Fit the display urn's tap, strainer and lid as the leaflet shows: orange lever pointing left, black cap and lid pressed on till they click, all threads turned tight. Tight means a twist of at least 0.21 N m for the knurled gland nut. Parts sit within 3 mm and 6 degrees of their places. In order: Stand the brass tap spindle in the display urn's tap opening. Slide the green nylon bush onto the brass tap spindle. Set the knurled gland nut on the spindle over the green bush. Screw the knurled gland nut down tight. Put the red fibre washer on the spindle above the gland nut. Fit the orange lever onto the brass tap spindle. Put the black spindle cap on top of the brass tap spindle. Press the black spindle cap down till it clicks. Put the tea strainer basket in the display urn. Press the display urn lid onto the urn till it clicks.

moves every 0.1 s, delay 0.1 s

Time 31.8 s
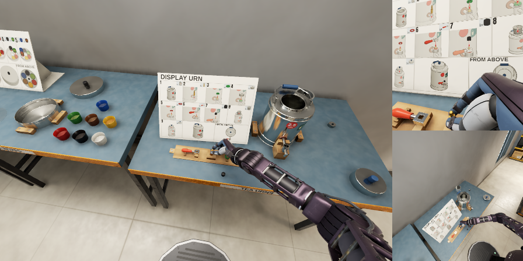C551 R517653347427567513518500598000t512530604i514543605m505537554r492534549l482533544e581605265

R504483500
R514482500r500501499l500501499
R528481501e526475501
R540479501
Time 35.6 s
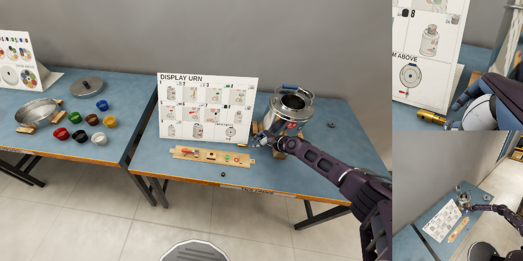C551 R564656357446583510519500598008t512525604i513554606m505537562r492534555l482534549e592589272

hold
hold
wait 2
R499498500
hold
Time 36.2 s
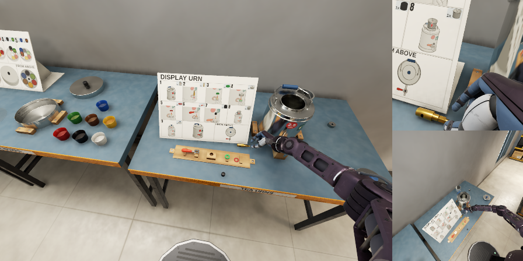C551 R564658358446584510519500598008t512525604i513554606m505537562r492534555l482534549e590590272

Rt501501500
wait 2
R496505500
R492510501
R490512501
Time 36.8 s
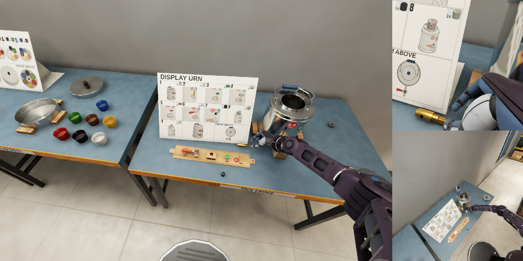C551 R563658358446584510519500598007t513526604i513554606m505537562r492534555l482534549e590590273

R492510500
R494508500
R494507500
R495505500
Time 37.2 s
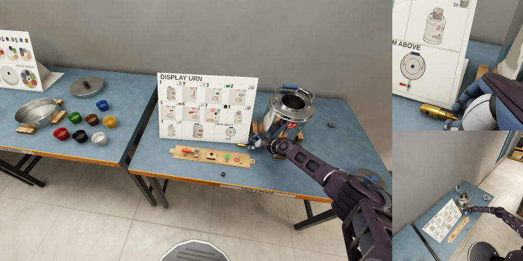C551 R561662359446584510519500598006t513526604i513553606m505537562r492534555l482534549e586594274

Ri499501500
hold
hold
Rt500504500i501495500l501499501
hold
